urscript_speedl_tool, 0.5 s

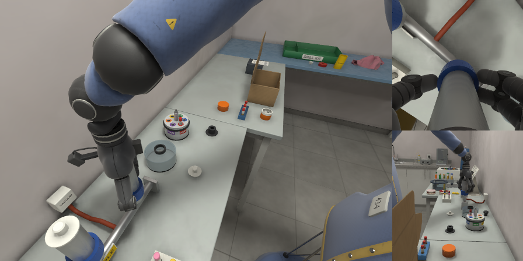R -154 419 258, 0 100 0, -31 0 95, 53, tips 0 -39 166, 15 36 163, -15 36 164. Camera 545, 2 65 76, 100 -3 0

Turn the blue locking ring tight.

speedl(in_tool([0.002, 0.000, 0.000, 0.01, 0.00, 0.57]), a=5)
rq_move(195)
set_thumb([0.000, 0.017, -0.012])
set_index([0.000, -0.014, -0.006])
set_middle([0.000, -0.011, -0.007])
